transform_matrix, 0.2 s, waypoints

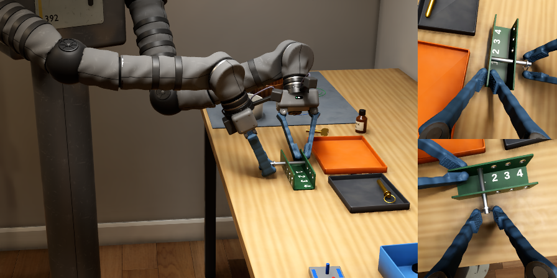R 571 267 21, 20 37 -91, 88 -47 0, 23. L 579 368 27, 50 -28 -82, -48 -88 0, 2. Camera 1744 -669 667, -78 51 -36, 55 83 0
right matrix: 0.425 0.883 0.199 0.571 0.801 -0.469 0.372 0.267 0.422 0.001 -0.907 0.021; gripper: 0.023
left matrix: 0.721 -0.476 0.504 0.579 -0.387 -0.880 -0.276 0.368 0.574 0.004 -0.819 0.027; gripper: 0.002

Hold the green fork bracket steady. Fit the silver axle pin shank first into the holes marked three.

right matrix: 0.438 0.876 0.204 0.571 0.796 -0.483 0.365 0.267 0.418 0.002 -0.909 0.020; gripper: 0.034
left matrix: 0.724 -0.470 0.505 0.578 -0.383 -0.883 -0.272 0.368 0.574 0.004 -0.819 0.027; gripper: 0.000
